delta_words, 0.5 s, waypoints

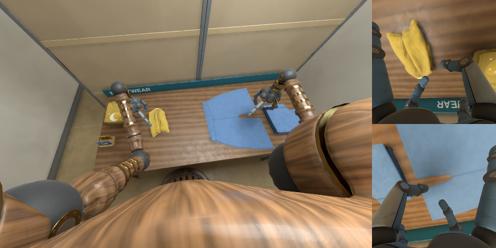R 563 780 547, 0 100 0, -63 0 78, 45, tips 0 -33 179, 146 0 157, 0 32 179, -146 0 158. L -351 815 498, 9 100 3, -73 9 -68, 49, tips 0 34 179, 146 0 158, 0 -35 179, -137 0 165. Base. Camera 969, 0 89 45, 100 0 0

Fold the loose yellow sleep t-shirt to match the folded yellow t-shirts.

R right 0 open 1t500500500i500500500m500501500r500500500 L left 23 down 3 near 39 tipaway 2 cw 19 tipright 2 open 1t500500500i500500500m500501500r494500495 B500500500
